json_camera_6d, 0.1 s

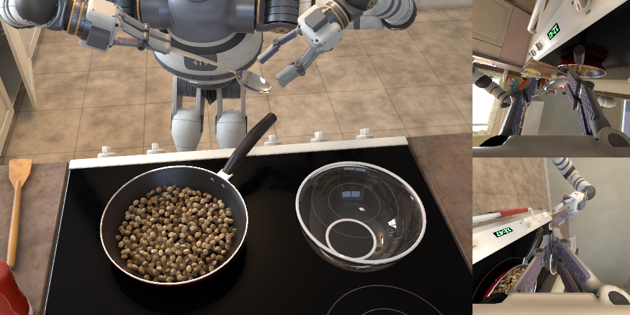R -146 -219 963, 90 22 37, 43 -58 -70, 2. L 82 -191 1039, -77 63 6, 55 71 -43, 56. Camera 781, 0 -70 -71
{"right": {"position": [-0.146, -0.219, 0.963], "rotation": [-0.062, -0.787, 0.614, 0.427, -0.577, -0.696], "gripper": 0.002}, "left": {"position": [0.082, -0.191, 1.039], "rotation": [0.315, 0.297, 0.901, 0.553, 0.715, -0.429], "gripper": 0.056}}

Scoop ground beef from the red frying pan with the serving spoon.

{"right": {"position": [-0.169, -0.209, 0.940], "rotation": [0.202, -0.800, 0.564, 0.472, -0.425, -0.772], "gripper": 0.000}, "left": {"position": [0.094, -0.136, 1.044], "rotation": [0.189, 0.119, 0.975, 0.721, 0.657, -0.220], "gripper": 0.056}}
